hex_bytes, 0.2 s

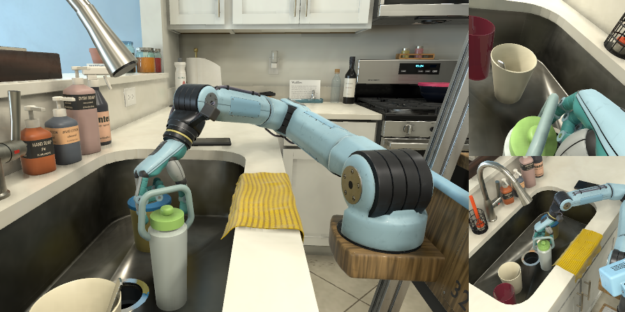R -131 265 573, 17 96 -24, -83 0 -56, 41, tips 15 9 125, 15 86 125, 6 44 75, -10 40 66, -21 39 60. Camera 452, 0 26 97, 100 0 0

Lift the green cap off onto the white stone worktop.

8008008008008008009027FF80E8007FF7E6801800800800800800800800800800
